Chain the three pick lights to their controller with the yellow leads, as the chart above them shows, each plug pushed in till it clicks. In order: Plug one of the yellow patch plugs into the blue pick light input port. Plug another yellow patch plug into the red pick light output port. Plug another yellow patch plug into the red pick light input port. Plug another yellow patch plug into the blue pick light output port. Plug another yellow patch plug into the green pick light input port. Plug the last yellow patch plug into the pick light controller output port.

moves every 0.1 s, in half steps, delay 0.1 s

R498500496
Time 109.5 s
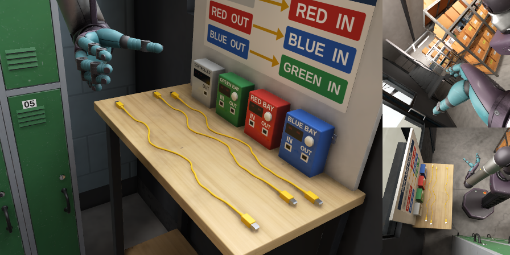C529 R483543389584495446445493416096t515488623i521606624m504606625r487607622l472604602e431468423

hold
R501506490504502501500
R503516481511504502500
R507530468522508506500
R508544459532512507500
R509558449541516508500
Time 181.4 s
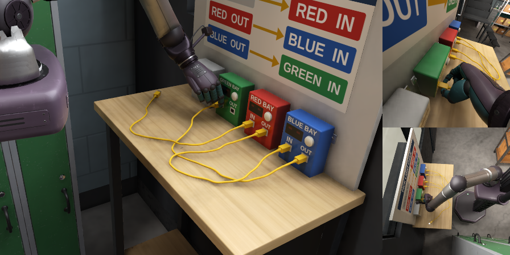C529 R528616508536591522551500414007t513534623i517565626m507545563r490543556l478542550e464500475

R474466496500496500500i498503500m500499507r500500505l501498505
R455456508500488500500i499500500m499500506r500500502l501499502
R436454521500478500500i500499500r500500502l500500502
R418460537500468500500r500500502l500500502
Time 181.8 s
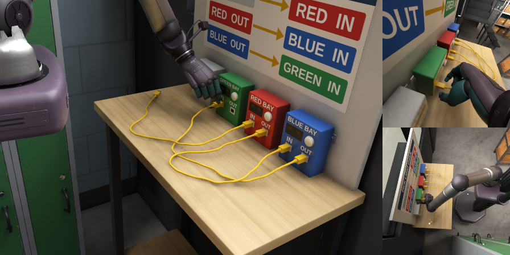C529 R524611508536591523553500415019t514524624i515571625m507543572r490542561l478540555e461495473

R408470546500460500500t501500500r500500502
R405480552500454500500m500500501r500500502l501500502
R405488555500452500500e441478506
R408496557500452500500l500500502
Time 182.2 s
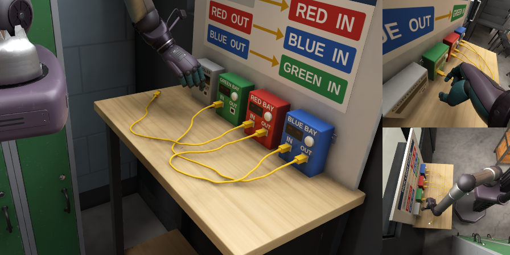C529 R510606516530591529570500428019t515524624i515571625m506543573r490541564l478540558e453488473

R410504559500452500500r500499501
R408510560500452500500
R407518562500452500500r500499501l501500500
R411528560500458500500
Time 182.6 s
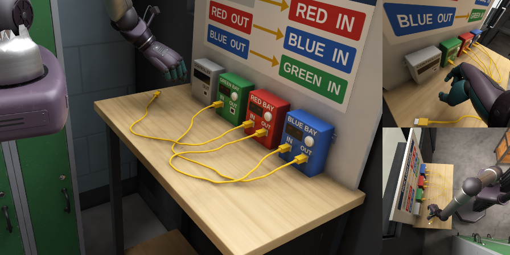C529 R495606527521591536587500450019t515523624i515571625m506543574r490541565l478540559e444486474

R421536555501466501500e459530525
R440542540
R460540526501490499500
R479530511
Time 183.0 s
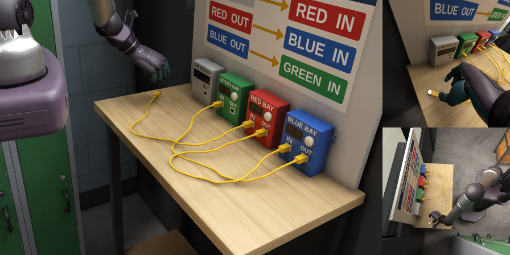C529 R481612537512591540595500469019t515523624i515571625m506543574r490540566l479540559e438490478

R492514503
hold
R499498499501500501500
hold
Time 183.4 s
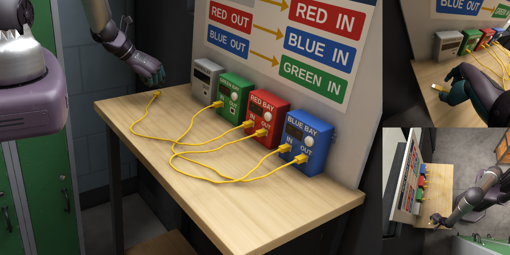C529 R478616538513591540596500471019t515523624i515571625m506543574r490540566l479540559e436494480

hold
R504508501
R509518505
R512530508
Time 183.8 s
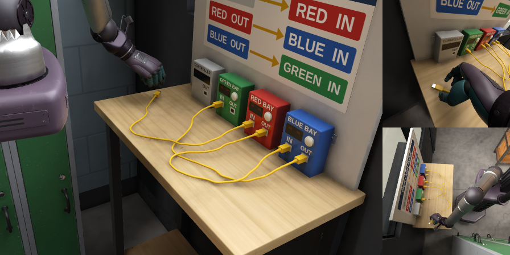C529 R478616539512591540596500471019t515523624i515571625m506543574r490540566l479540559e436494480

R512534508
R507534507t500505499i500495499m500501500
R506532503t500504500i500496500
R503526500i500496500
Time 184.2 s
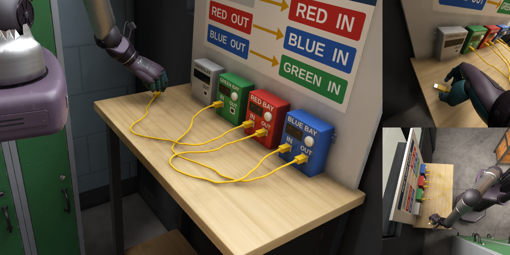C529 R480622540512591540596500471017t515525624i515569625m506543574r490540566l479540559e437499482

R501520499t500502501i500497501
Rt500503500i500496500
Rt500504500i500495500
Rt500504500i500494500
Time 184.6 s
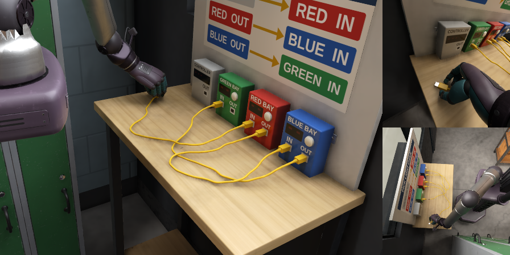C529 R481625541512591540596500471012t515528624i516565626m506544574r490540566l479540559e438503484

Rt499504500i500495500
Rt500504500i501494500
Rt500506499i501493498
Rt502517494i503482493m500500498r500500498l500500498
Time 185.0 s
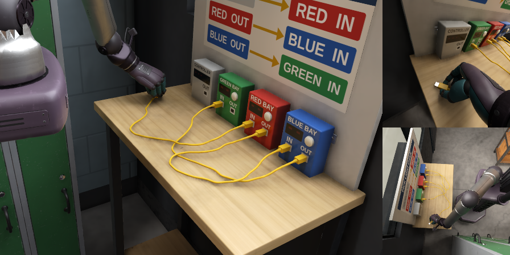C529 R481626541512591540596500471005t515532625i516560626m506544574r490540566l479540559e438503484

Rt503528488i505473486m500500497r500500497
R500488497t504530486i506472485m500500497r500500497l501500497
R500468494500502500500t504531486i506471485m500500497r500500497
R504446487500510500500m500500497r500500497l501500498
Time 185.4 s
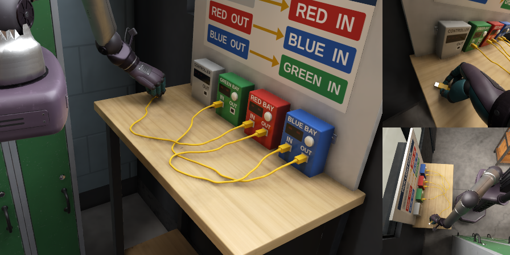C529 R481625541512591540596500471003t515533624i516558625m506544571r490540563l479540557e438503484

R509428478500520500500m500500497r500500497l500500498
R514422467500530500500m500500497r500500497l500500498e508446473
R522422455500538500500e511448472
R531434442500546500500m500500497r500501498l500501498e516456474
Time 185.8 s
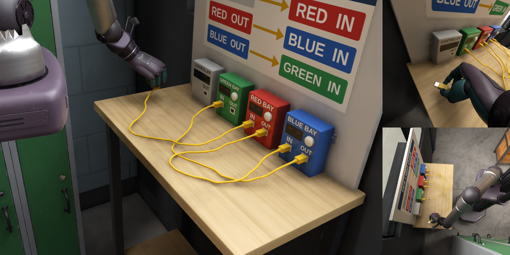C529 R482615538516591539592500462003t515534624i516558625m506544568r490540560l479540554e439495480

R540448434500550500500e523466478
R550468432500550500500m500500497r500501498l500501498e527482484
R559486432500550500500e534500492
R569508441500550500500e541520502
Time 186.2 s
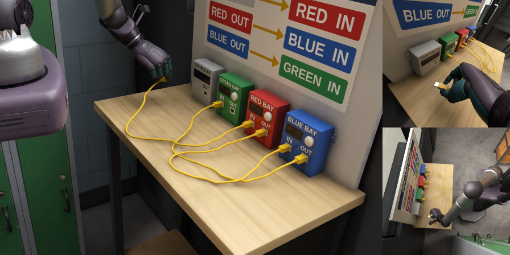C529 R489606528526591534579500439003t515534624i516558625m506545565r490541557l478541552e442488476

R577530453500548500500r500502499l500501499e549544511
R578546473500540500500e551562518
R573552493500526500500e546570520
R563544508500514500500e538564518
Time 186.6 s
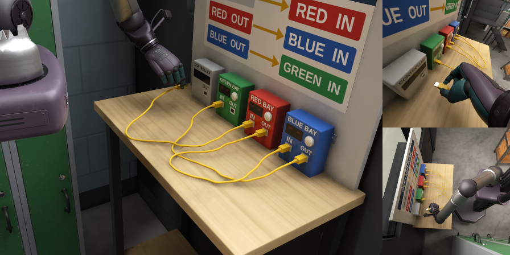C529 R501610520534591525559501419003t515534624i516558625m506545563r490542556l478542551e450493477

R552532514e529552513
R535518512
hold
R506500503
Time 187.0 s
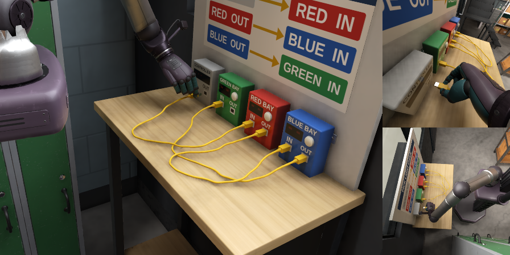C529 R511616522535591523554500416003t515534624i516558625m506545563r490543556l478542551e455502479

R500498500
hold
hold
hold
R506498503500506500500
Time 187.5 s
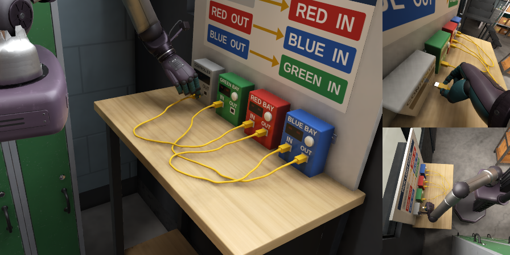C529 R512617522535591523554500416003t515534624i516558625m506545563r490543556l478542551e456503479

R512498508500510500500
R515498511
R513498509
R512498505500502500500
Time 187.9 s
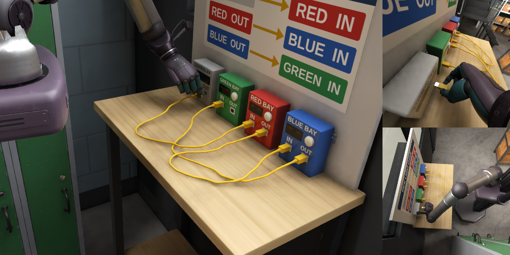C529 R514617524536591522550500414003t515534624i516558625m506545563r490543556l478542551e457505480

R510496504
R509498502
hold
hold
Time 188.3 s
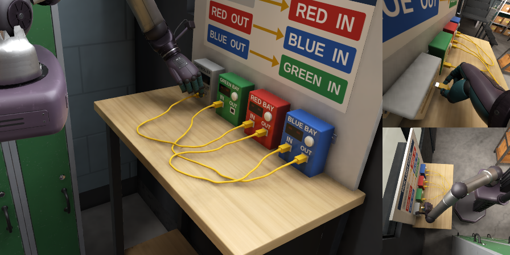C529 R515616524536591521550500413003t515534624i516558625m506545563r490543556l478542551e458507480

R503498500
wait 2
R506498505t506532485i506469484m500501499r499501500
R509498511
R512498516
R514498518
